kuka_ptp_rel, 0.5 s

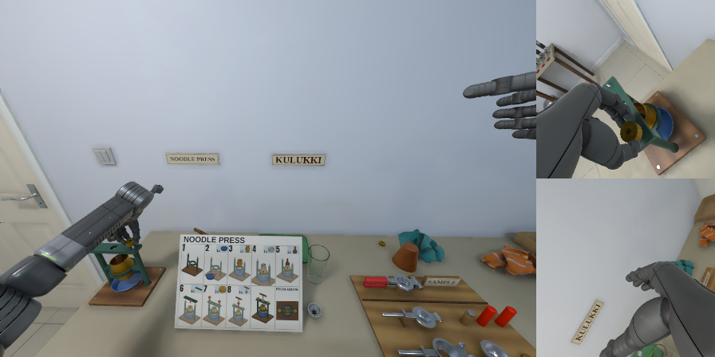R joints 33 131 18 126 -87 58 -30, 354 -298 695, 87 45 -21, 43 -89 -15, 96, tips 15 -12 123, 21 106 124, 4 106 125, -13 107 122, -28 104 102. L joints 70 47 -55 68 31 -103 86, 562 494 242, 0 0 -100, -18 -98 0, 23, tips 15 -26 124, 24 -64 125, 7 -65 125, -10 -43 56, -22 -41 51. Torso joints 366. Base. Camera 85 2 693, 91 2 -40, 2 -100 0

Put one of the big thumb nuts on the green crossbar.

L: PTP_REL {A1 -1.40, A2 -0.05, A3 0.05, A4 -0.27, A5 -0.26, A6 1.29, A7 0.64}
L: GRIP(8.9)
